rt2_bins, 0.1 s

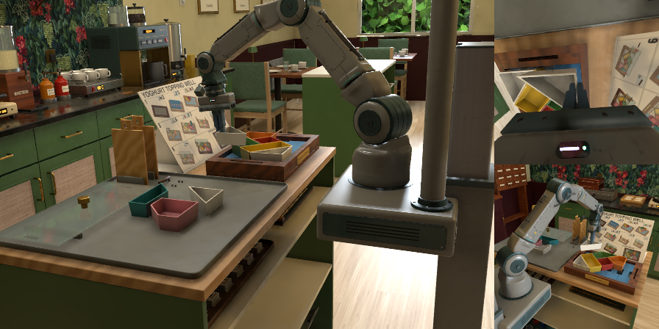R 594 -167 129, -11 0 -99, 99 1 -11, 3. Base. Camera -136 1302 493, 39 -88 -28, -92 -39 -4

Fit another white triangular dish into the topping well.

0 128 127 127 128 128 128 255 128 128 128
